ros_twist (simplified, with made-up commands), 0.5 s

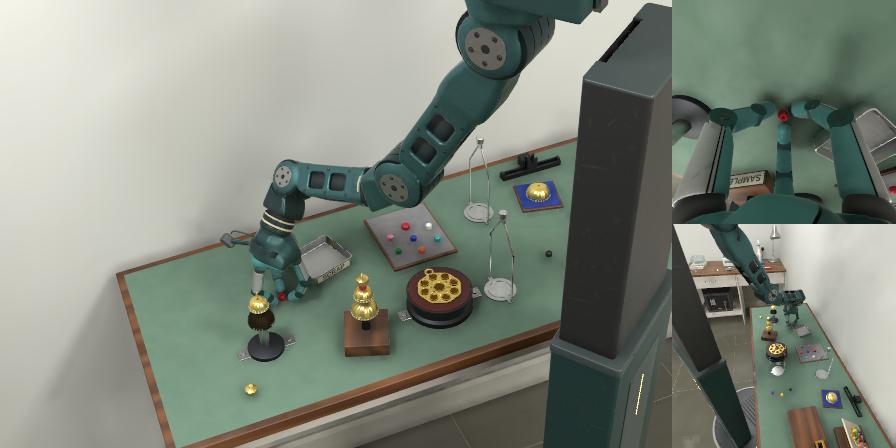R 496 64 836, 0 0 -100, -20 -98 0, 24, tips 0 -21 152, 17 10 152, -18 10 152. Base. Camera -451 1084 2179, 47 -60 -65, -82 -56 -8

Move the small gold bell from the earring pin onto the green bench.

twist: {linear: {x: 0.001, y: 0.000, z: 0.137}, angular: {x: 0.00, y: 0.00, z: -0.02}}
gripper: {position: 0.049}
thumb: {thumb_x: 0.000, thumb_y: -0.008, thumb_z: 0.000}
index: {index_x: 0.008, index_y: 0.005, index_z: 0.000}
middle: {middle_x: -0.007, middle_y: 0.003, middle_z: 0.000}
cmd_vel: {linear: {x: 0.000, y: 0.000}, angular: {z: 0.000}}
